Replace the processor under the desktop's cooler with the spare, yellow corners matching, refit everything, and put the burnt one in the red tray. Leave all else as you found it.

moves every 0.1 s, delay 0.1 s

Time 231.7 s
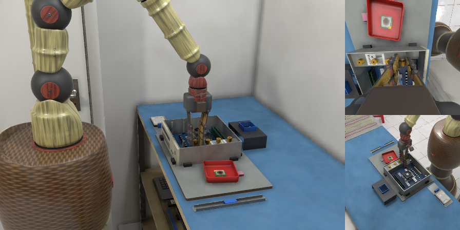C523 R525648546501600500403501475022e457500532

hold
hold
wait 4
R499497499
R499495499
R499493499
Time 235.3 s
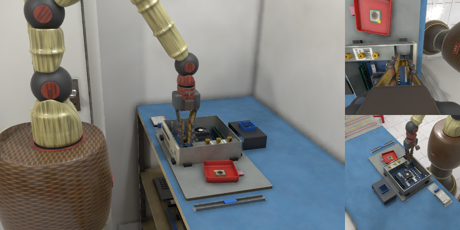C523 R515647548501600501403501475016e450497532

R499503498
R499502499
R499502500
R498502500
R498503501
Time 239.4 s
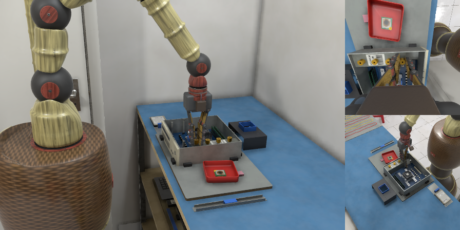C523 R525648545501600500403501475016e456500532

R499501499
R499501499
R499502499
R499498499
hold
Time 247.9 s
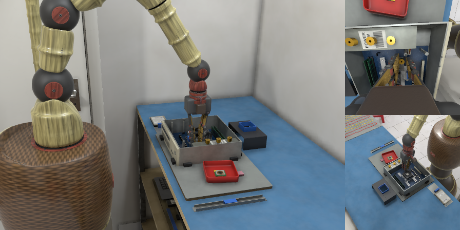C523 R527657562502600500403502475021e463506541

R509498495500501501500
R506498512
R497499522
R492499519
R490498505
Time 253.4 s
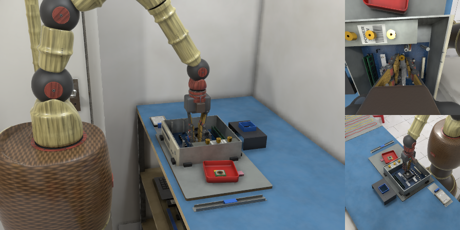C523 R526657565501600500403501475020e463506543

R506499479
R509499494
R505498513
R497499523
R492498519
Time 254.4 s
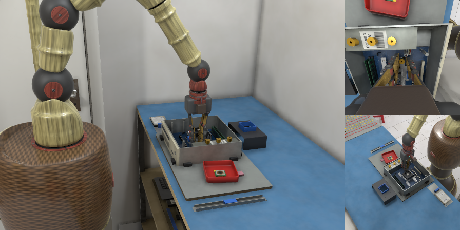C523 R527657562502600501404502473020e462505541

R500499503499483500500
R499499502499485500500
R499499501499491500500
hold
hold
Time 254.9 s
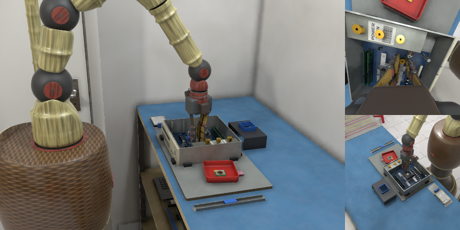C523 R527657563501600500413501451016e463506541

hold
hold
hold
R499499500501515500500
R499499500501530500500
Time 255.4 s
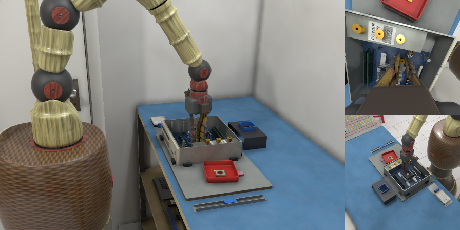C523 R527657563501600500412501453015e463506542

R500499500501537500500
R499499499500496500500
hold
hold
hold
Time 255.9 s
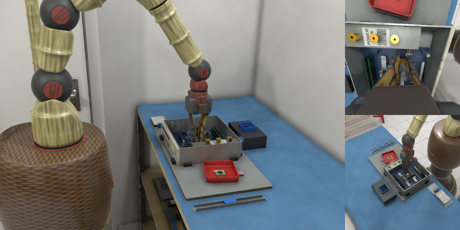C523 R527657563501600500405501467015e463506542

hold
R499498499500499500511
hold
hold
hold
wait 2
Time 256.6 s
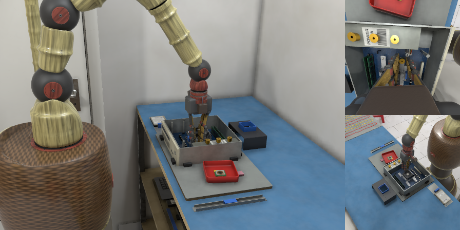C523 R527657563501600500406501466025e463506542

hold
R499494498
R499487498
R500480499
R500476499
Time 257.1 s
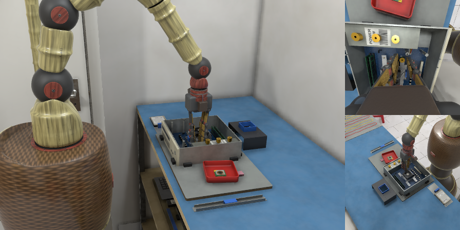C523 R527654563501600500406501466026e462505541

R502471498
R507468496500501500500
R519468493500502500500
R530473489500503500500
R538483486500503501500
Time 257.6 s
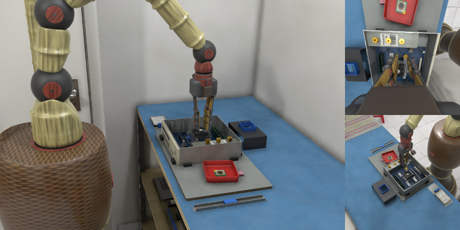C523 R533638561501600500405501468026e456499538

R542493485500503500500
R541502486500503500500
R537507487500503499500
R526511490500503499500
R515514494
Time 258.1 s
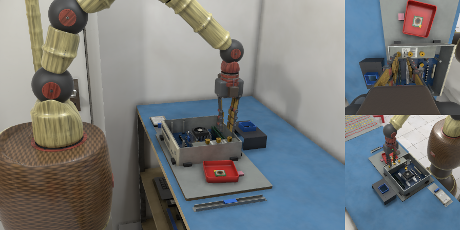C523 R554638554500600500404500474026e469506536

R505510497
hold
hold
hold
hold
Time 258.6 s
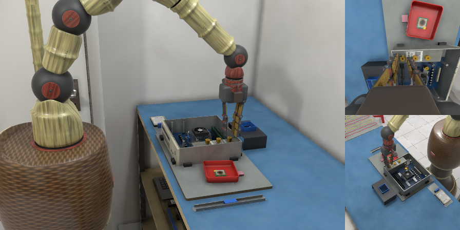C523 R557642553501600500403501475026e474509536

hold
hold
hold
hold
R499506499
R499512499
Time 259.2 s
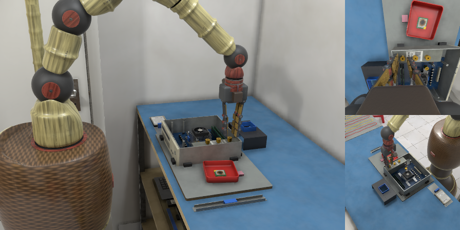C523 R557642553501600500403501475026e474509536

R499514499
R500509499
R499504499
hold
hold
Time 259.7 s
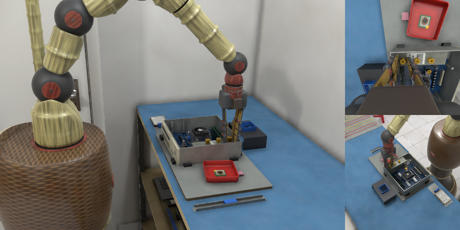C523 R557648553501600500403501475026e476512537

R499498499501501500484
hold
R499498499500500500500
hold
hold
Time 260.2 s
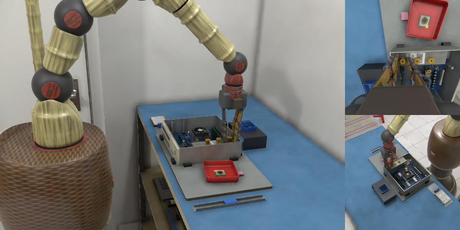C523 R557648554501600500403501475026e476512537

hold
R499499499
hold
hold
hold
hold
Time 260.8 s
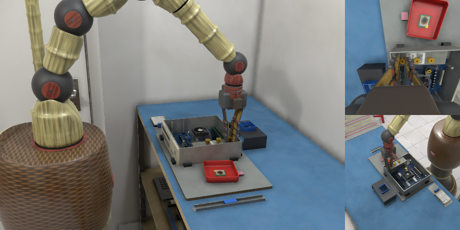C523 R557648554501600500403501475016e476512537

hold
R499498499500500500495
R499498499500500500504
hold
hold
hold
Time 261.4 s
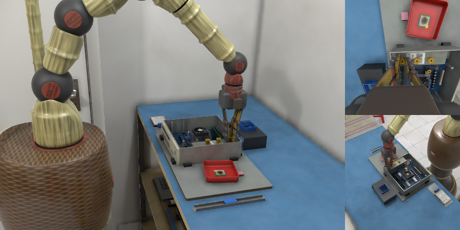C523 R557648554501600500403501475015e476512537

hold
hold
R499494499
R499489499
R498476502500499500500
R495466506500498500500
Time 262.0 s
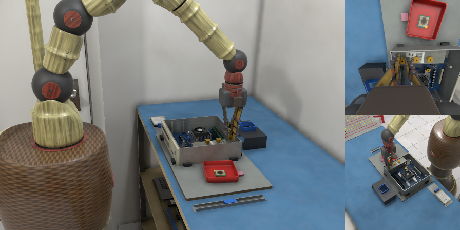C523 R556645554501600500403501475015e475511537

R491462516500495500500
R485465526500493500500
R481474536500491500500
R479484541500489501500
R478494543500488501500
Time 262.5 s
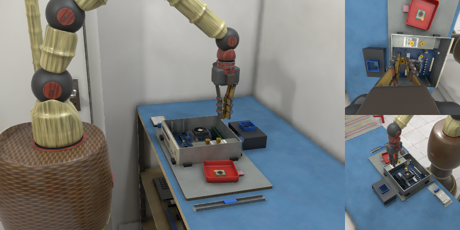C523 R550629567501600500407501463015e465502540

R478500543501488500500
R478507541501488500500
R479513538501489500500
R482525533501491501500
R486534525501493501500
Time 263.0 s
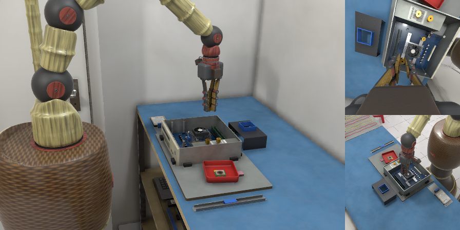C523 R538633590501600500417501444015e460502549

R491537514501495500500
R496533506
R497523501
R498514499
R499507499
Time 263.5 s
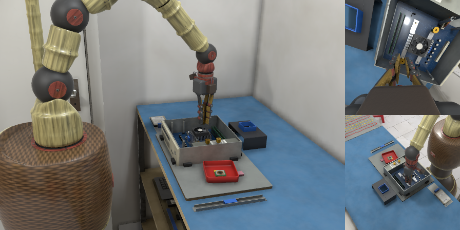C523 R535650596501600500420501439015e466510556

R499505499
R500502499
hold
hold
hold
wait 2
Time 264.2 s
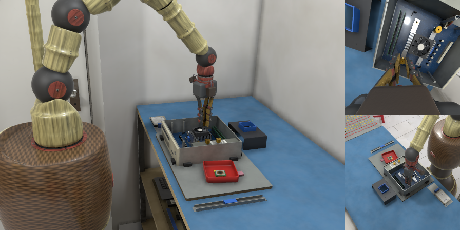C523 R535652596501600501420501440015e467511557

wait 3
R498503499
R498508499
R499509499
R500506499
R499504499
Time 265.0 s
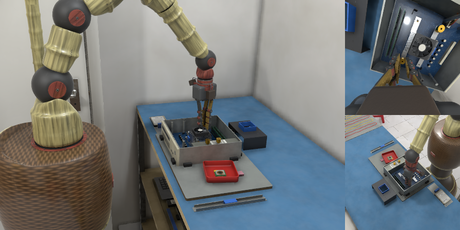C523 R535656596501600500420501440015e468513558

R498502499
R499500499
hold
hold
R499499499500522500500
